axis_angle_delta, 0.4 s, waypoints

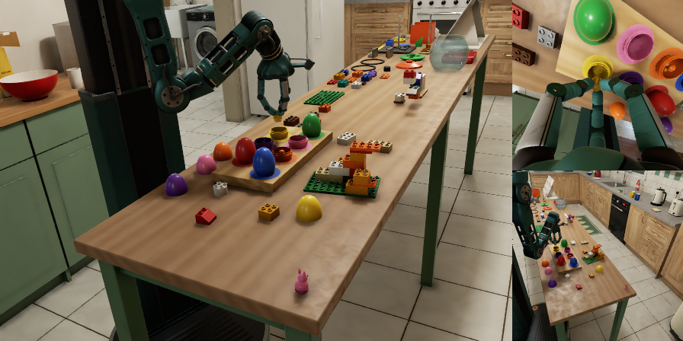R 166 301 107, 0 0 -100, 28 -96 0, 10, tips 0 -16 153, 11 6 153, -11 6 153. Base. Camera 1096 -502 487, -72 55 -41, 63 77 -8

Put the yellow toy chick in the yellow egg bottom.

position: 0.1 -0.1 -3.4; rotation: 0.05 0.50 -0.87 0.1; gripper: 0.0; thumb: 0.0 0.4 -0.1; index: -0.4 -0.3 -0.2; middle: 0.4 -0.3 -0.2
base: 0.0 0.0 0.0
